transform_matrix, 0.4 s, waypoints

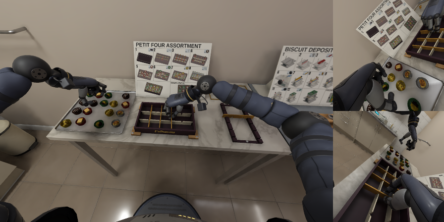R 502 -6 37, -1 13 -99, 7 99 13, 0, tips 14 39 124, 24 51 126, 6 53 125, -11 43 56, -22 42 51. L 510 331 122, 0 0 -100, -89 45 0, 29, tips 16 -16 107, 16 -77 108, 6 -44 74, -10 -40 66, -21 -39 60. Base. Head 2 48. Camera 129 3 484, 67 3 -74, 4 -100 0
right matrix: -0.998 0.068 -0.012 0.502 0.066 0.989 0.131 -0.006 0.021 0.129 -0.991 0.037; gripper: 0.000; thumb: 0.014 0.039 0.124; index: 0.024 0.051 0.126; middle: 0.006 0.053 0.125; ring: -0.011 0.043 0.056; little: -0.022 0.042 0.051
left matrix: -0.448 -0.894 0.002 0.510 -0.894 0.448 0.001 0.331 -0.002 -0.001 -1.000 0.122; gripper: 0.029; thumb: 0.016 -0.016 0.107; index: 0.016 -0.077 0.108; middle: 0.006 -0.044 0.074; ring: -0.010 -0.040 0.066; little: -0.021 -0.039 0.060
base: 0.000 0.000 0.000
head: 0.040 0.837

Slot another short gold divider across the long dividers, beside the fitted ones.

right matrix: -0.998 0.068 -0.013 0.502 0.066 0.989 0.131 -0.005 0.022 0.130 -0.991 0.027; thumb: 0.016 0.054 0.119; index: 0.021 0.042 0.122; middle: 0.006 0.046 0.121; ring: -0.011 0.043 0.055; little: -0.021 0.042 0.051
left matrix: -0.448 -0.894 0.002 0.510 -0.894 0.448 0.002 0.331 -0.002 -0.001 -1.000 0.122; middle: 0.006 -0.043 0.073
